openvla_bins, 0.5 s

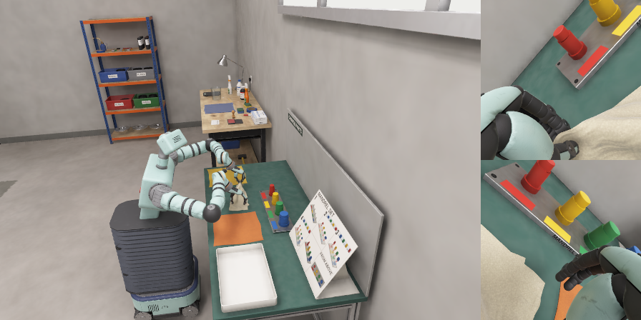R -11 253 1893, 7 89 45, 99 -2 -11, 58, tips 13 4 104, 18 75 105, 3 75 105. L -4 141 2063, 4 89 45, -99 9 -8, 0, tips 14 -34 102, 18 -44 105, 4 -46 103. Base. Camera 1131, -4 -89 -45

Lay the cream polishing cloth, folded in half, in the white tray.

135 137 137 126 100 115 183 128 128 128 128 128 128 128 128 128 128 128 128 128 128 128 0 128 128 128 128 128 128 128 128 128 128 128 128
